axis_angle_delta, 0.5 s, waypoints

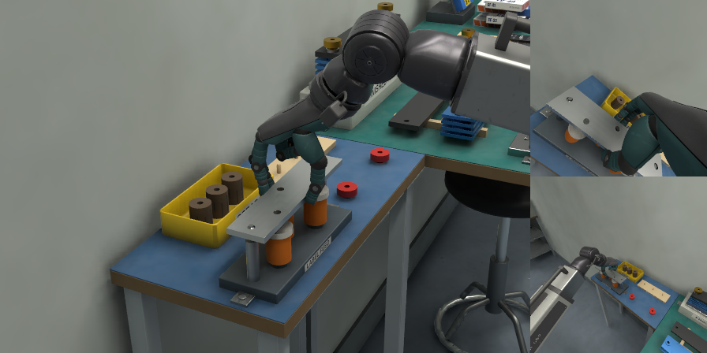R 615 318 95, 0 0 -100, 95 30 0, 48, tips 16 13 122, 23 76 123, 7 76 123, -8 29 66, -17 31 58. Base. Camera -22 962 575, 65 -61 -45, -70 -71 -4

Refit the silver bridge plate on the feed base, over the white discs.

position: 1.6 -6.2 1.8; gripper: 4.1; thumb: -0.1 0.5 -0.1; index: 0.1 0.1 0.0; middle: 0.0 0.1 -0.1; ring: -0.1 0.2 1.2; little: 0.0 0.1 1.2
